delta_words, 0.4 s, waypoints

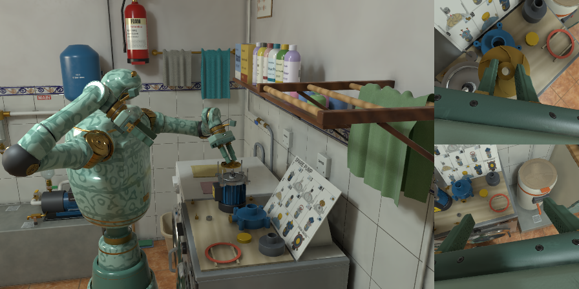R -212 320 1147, 75 67 -1, 7 -10 -99, 110. L 58 517 1517, 41 83 -39, -69 0 -72, 28. Base. Camera 797, 0 28 96, 100 0 0

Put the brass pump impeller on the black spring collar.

R right 0 tipaway 0 L right 8 down 20 away 88 ccw 1 close 10 B500500500
